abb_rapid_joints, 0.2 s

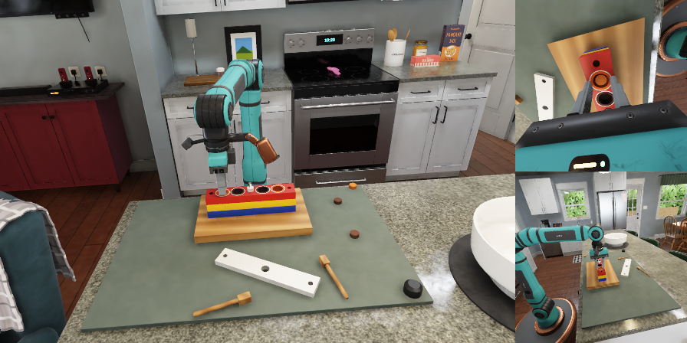R joints -7 -6 97 0 88 -101, 598 66 124, 1 0 -100, -95 -31 -1, 32. Base. Camera 1345 391 610, -84 -25 -48, -25 97 -5
MoveAbsJ [-7.0,-5.5,96.7,0.0,88.3,-101.0], vmax, fine, tool0;
g_MoveTo 32.4;
Set_base [0.0,0.0,0.0];

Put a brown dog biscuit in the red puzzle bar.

MoveAbsJ [-10.2,-6.0,93.3,0.0,92.1,-97.8], vmax, fine, tool0;
Set_base [-0.1,-0.1,0.0];
